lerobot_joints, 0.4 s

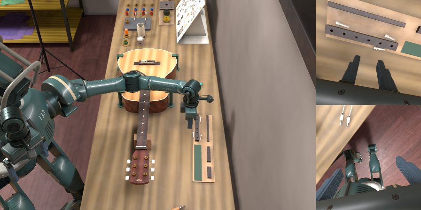R joints 155 34 -111 99 -36 101 -119, 324 -139 1152, 0 0 -100, 0 -100 0, 110. L joints 68 63 -47 63 -110 106 28, 484 550 865, -1 0 -100, 57 -82 -1, 35. Torso joints 271. Base. Camera 1122 -474 2132, -45 56 -69, 79 61 -2
{"right_j1.pos": 154.7, "right_j2.pos": 34.1, "right_j3.pos": -110.8, "right_j4.pos": 99.2, "right_j5.pos": -36.2, "right_j6.pos": 101.3, "right_j7.pos": -119.4, "right_grip.pos": 100, "left_j1.pos": 68.2, "left_j2.pos": 62.6, "left_j3.pos": -47.5, "left_j4.pos": 62.5, "left_j5.pos": -110.3, "left_j6.pos": 105.9, "left_j7.pos": 28.4, "left_grip.pos": 32, "t1.pos": 271.4, "forward.pos": 0.0, "left.pos": 0.0, "turn_left.pos": 0.0}

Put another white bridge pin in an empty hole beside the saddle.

{"right_j1.pos": 154.7, "right_j2.pos": 34.1, "right_j3.pos": -110.8, "right_j4.pos": 99.2, "right_j5.pos": -36.2, "right_j6.pos": 101.3, "right_j7.pos": -119.4, "right_grip.pos": 100, "left_j1.pos": 69.1, "left_j2.pos": 57.9, "left_j3.pos": -48.8, "left_j4.pos": 57.7, "left_j5.pos": -112.6, "left_j6.pos": 103.4, "left_j7.pos": 28.1, "left_grip.pos": 32, "t1.pos": 271.4, "forward.pos": 0.0, "left.pos": 0.0, "turn_left.pos": 0.0}
